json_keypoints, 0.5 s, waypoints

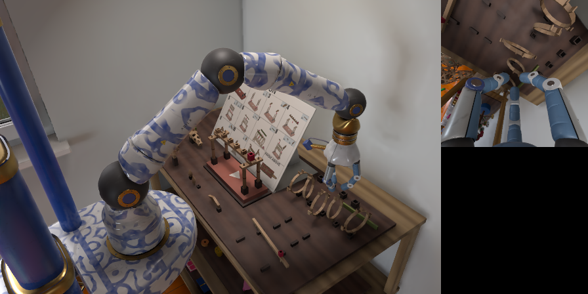R 569 -225 164, -1 -1 -100, 100 -1 -1, 22, tips 0 -19 147, 16 9 147, -16 10 147. Base. Camera -122 -633 833, 48 66 -57, 78 -62 -6
{"arm": {"points": [570.1, -222.9, 284.2, 547.8, -224.4, 164.5, 589.6, -225.0, 164.0], "thumb": [0.0, -19.1, 146.5], "index": [16.5, 9.3, 146.6], "middle": [-16.0, 9.7, 146.7]}, "base": [0.0, 0.0, 0.000]}

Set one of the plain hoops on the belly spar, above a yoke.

{"arm": {"points": [570.4, -225.6, 273.0, 548.5, -225.5, 153.2, 590.2, -229.1, 152.9], "thumb": [0.0, -19.6, 146.3], "index": [16.0, 9.0, 146.8], "middle": [-16.2, 9.9, 146.9]}, "base": [0.0, 0.1, 0.000]}
